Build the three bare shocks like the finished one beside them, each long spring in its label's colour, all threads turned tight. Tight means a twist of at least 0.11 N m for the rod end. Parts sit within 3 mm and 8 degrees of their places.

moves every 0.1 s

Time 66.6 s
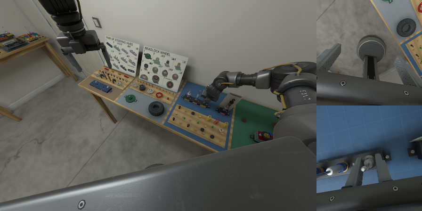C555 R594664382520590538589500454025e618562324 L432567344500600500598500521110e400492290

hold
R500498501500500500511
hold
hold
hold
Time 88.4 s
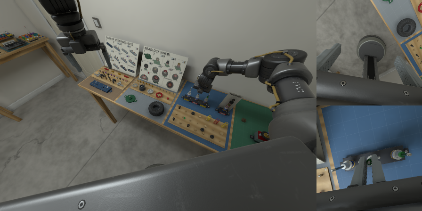C555 R578650390520590539589500454012e606556332 L432567344500600500598500521110e400492291

R499517500e496510501
R499510500
hold
hold
hold
R500500500500500500512
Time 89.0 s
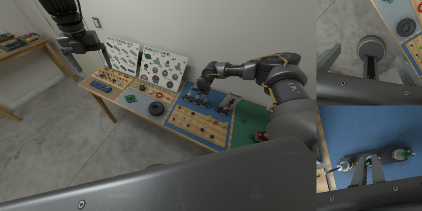C555 R578655390520590539589500454012e605559333 L432567344500600500598500521110e400492291

hold
hold
hold
R496498493500499500500
R490496482500498500500
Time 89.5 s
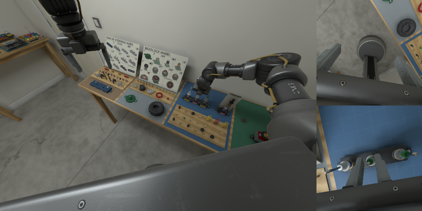C555 R578655390520590539589500454024e606559332 L432567344500600500598500521110e400492291

R486495475500494500500
R484497473500488500500
R484500475500483500500
R484504477500481500500
R484507478500481500500
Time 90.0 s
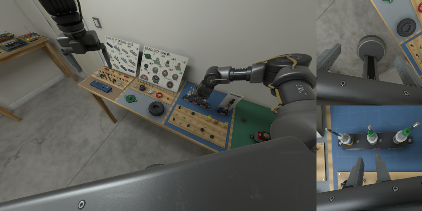C555 R570654377511590542597500475024e611558330 L432567344500600500598500521110e401492291

R483509478500481500500
R483509478500481500500
R483509478499481500500e509504494
R484508478500481500500e507503494
R482508478500481501500
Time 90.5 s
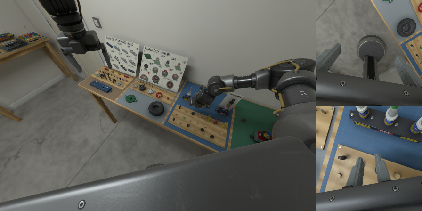C555 R561659366497590544600500508024e616561326 L432567344500600500598500521110e400492291

R483509477500481501500
R483509477500481500500
R484509477500481500500
R483509478500481500500
R484509478500484501500
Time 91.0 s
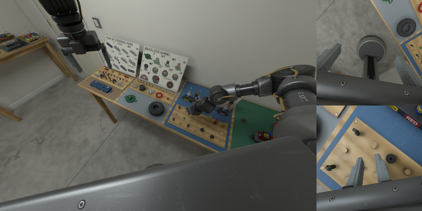C555 R552664354482590540591500541024e619565323 L432568344500600500598500521110e400492291

R486508479500490501500
R490506484
hold
R498501498
hold
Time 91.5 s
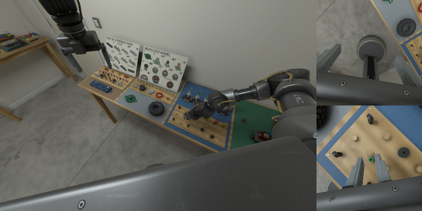C555 R548666347478590538587500549024e618568323 L432568344500600500598500521110e400492291

R500500500
R500506501
R499519501e494510502
R499527500
R499525500
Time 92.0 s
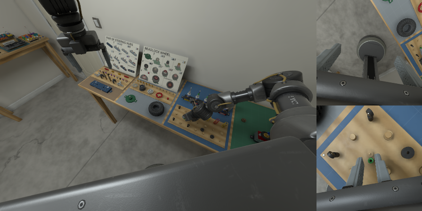C555 R548673348478590538587500549024e616572323 L432567344500600500598500521110e400492291

R500517500500499500500
R500508500
R500502500500500500500
hold
hold
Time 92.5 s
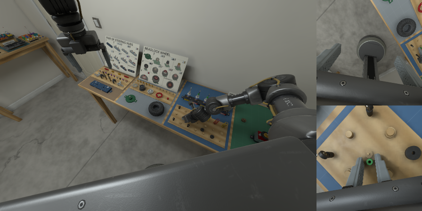C555 R548677348478590538587500550024e615575323 L432567344500600500598500521110e400492291

R500499500500500500485
hold
hold
R500500499500500500495
hold
hold
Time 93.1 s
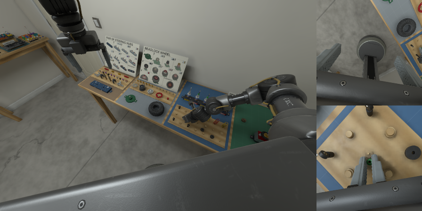C555 R548677348478590538587500550012e615575323 L432567344500600500598500521110e400492291

R501492502500501500500
R502478506500503500500
R504469514500507500500
R506472522500513500500
R508476528500518500500
